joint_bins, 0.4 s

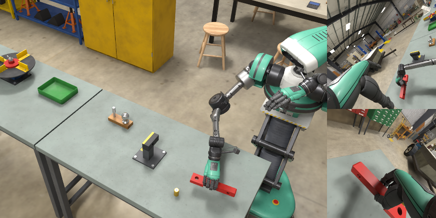R joints 59 26 -45 67 48 -63 2, 661 -159 68, 0 -1 -100, 92 39 -1, 25, tips 18 27 124, 21 69 126, 4 65 126, -13 61 121, -28 62 110. L joints 100 37 -52 119 -107 79 -141, 421 -14 466, 34 -24 -91, -67 62 -41, 96, tips 15 12 123, 21 -106 124, 4 -106 125, -13 -107 122, -28 -104 102. Torso joints 306. Base. Camera 1690 140 1482, -65 -38 -66, -52 85 2

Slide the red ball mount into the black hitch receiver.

128 129 128 130 128 127 129 26 128 128 128 128 128 128 128 128 128 128 128 128 128 128 128 128 128 128 128 128 128 128 255 128 128 128 128 128 128 128 128 128 128 128 128 128 128 128 128 128 128 128
